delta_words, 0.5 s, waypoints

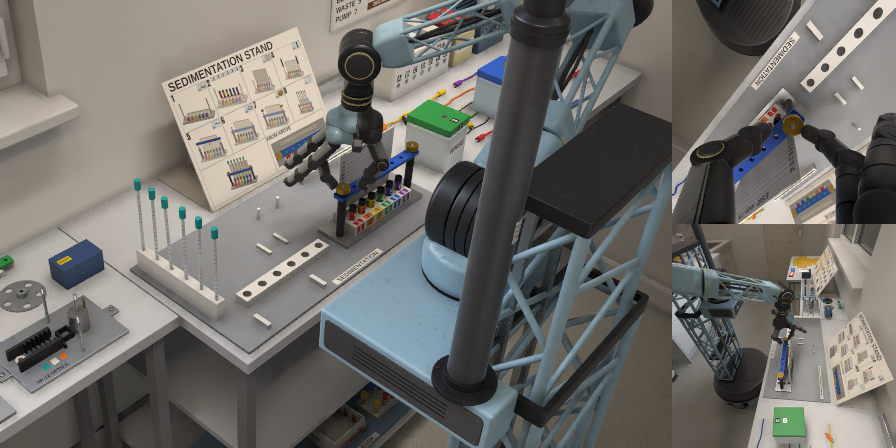R 88 1013 1484, 0 100 -1, -100 0 1, 39, tips 0 -29 176, 30 122 160, 0 33 179, -30 125 157. Camera 1952, 4 60 80, 100 -6 0

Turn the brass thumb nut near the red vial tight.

R left 26 down 1 away 9 tipaway 0 close 11t500500500i500504496m500490498r500500500
